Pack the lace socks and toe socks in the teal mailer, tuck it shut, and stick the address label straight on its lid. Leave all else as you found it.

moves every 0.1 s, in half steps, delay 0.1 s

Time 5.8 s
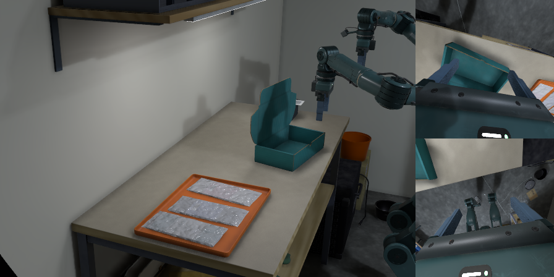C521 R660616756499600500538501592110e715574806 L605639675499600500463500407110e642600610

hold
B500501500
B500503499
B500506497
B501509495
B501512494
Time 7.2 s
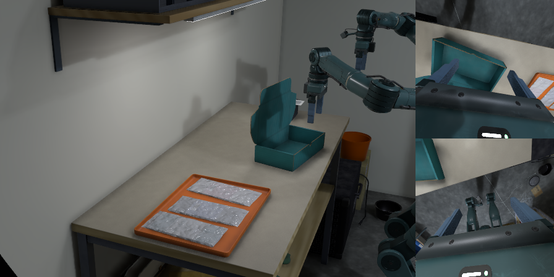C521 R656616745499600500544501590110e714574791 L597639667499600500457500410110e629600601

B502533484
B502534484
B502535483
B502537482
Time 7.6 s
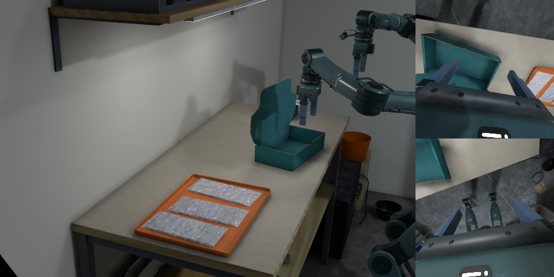C521 R653616736499600500548501588110e713574779 L589639661499600500453500412110e618600593

B502538481
B502538481
B502539481
B503538481
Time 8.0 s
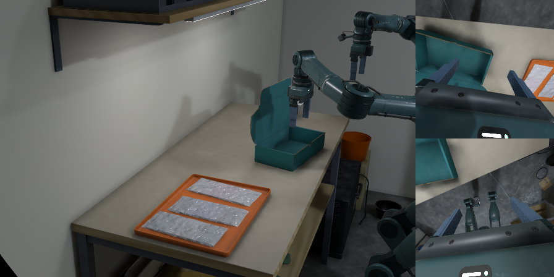C521 R648616726499600500553501585110e711574766 L580639655499600500448500415110e605600586

B503539481
B502539481
B502539481
B502538481
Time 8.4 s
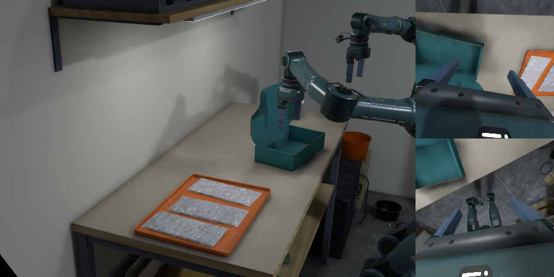C521 R642616716499600500558501581110e708574752 L571639650499600500443500418110e592600579

B502536482
B502535482
B502534483
B502533484
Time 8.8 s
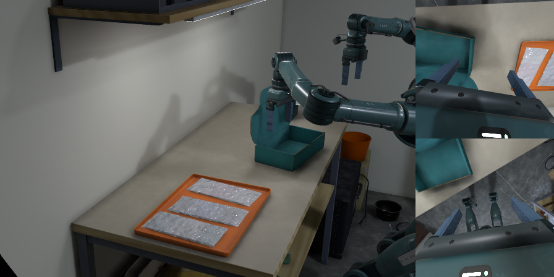C521 R637616707499600500563501578110e704574739 L562639645499600501438500421110e578600573

B502532485
B502530486
B502527487
B501525487
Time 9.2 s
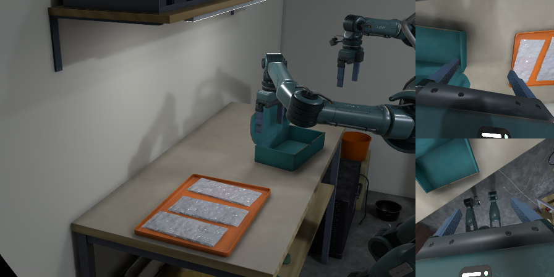C521 R631616699499600500566501575110e700574728 L553639641499600501435500424110e566600568

B501523488
B501520490
B501518492
B501515492
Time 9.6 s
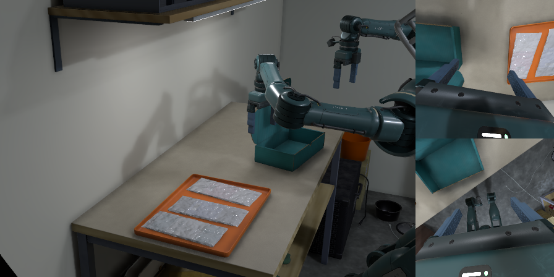C521 R627616694499600500569501573110e697574721 L547639638499600501432500427110e558600565

B501513493
B500510495
B500507497
hold
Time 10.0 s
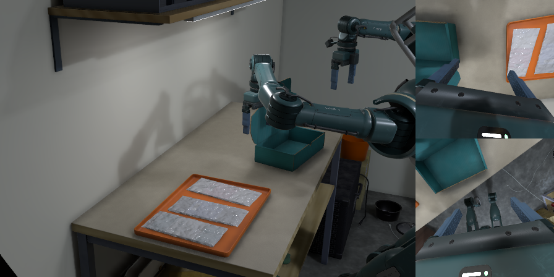C521 R625616691499600500570501571110e695574716 L544639637499600501430500428110e553600564

hold
hold
hold
hold
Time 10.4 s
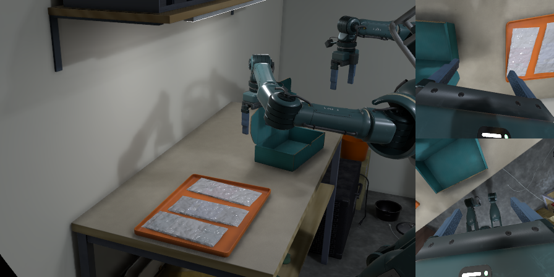C521 R625616691499600500570501571110e695574716 L543639637499600501430500428110e552600563

L485516483500496500474
L469532466500490500500
L455548450500486500500
L446556441500484500500
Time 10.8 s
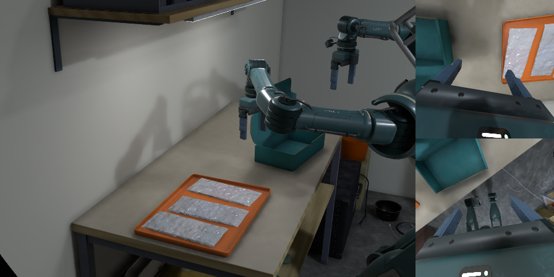C521 R625616691499600500570501571110e695574716 L539644632499600501434500425094e552602560

L445560437499484498500
L442560436500484500500
L443560438500484500500
L446556441500484500500
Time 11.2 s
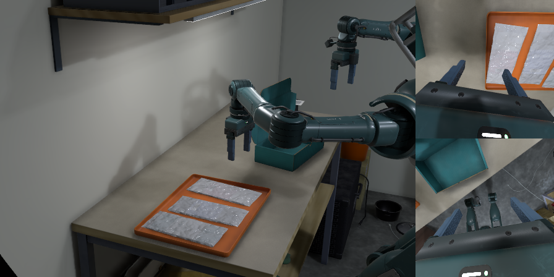C521 R625616691499600500570501571110e695574716 L526657618500600500444500417084e553608549

L457546449498486501500
L467534462498490501500
L483518482
hold
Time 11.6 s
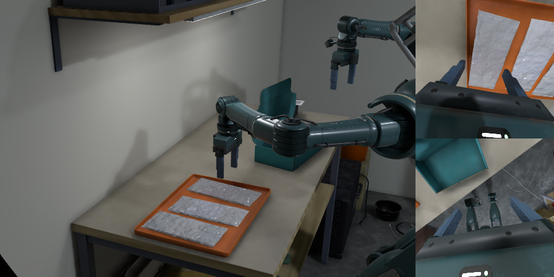C521 R625616691499600500570501571110e695574716 L517666608500600500451500413084e555611543

L500500500
hold
L500504500
L498524496
L494546492
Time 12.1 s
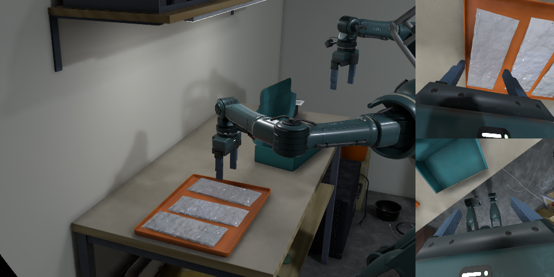C521 R625616691499600500570501571110e695574716 L517667608500600500451500413084e555612543

L493558490e499508498
L496558491502498499500
L498548496
L499538498
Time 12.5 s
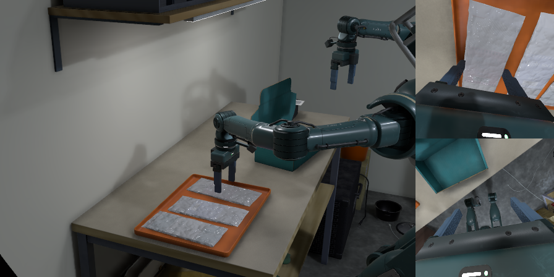C521 R625616691499600500570501571110e695574716 L516678606500600500452500412084e555614543

L500522500
hold
L500512500
hold
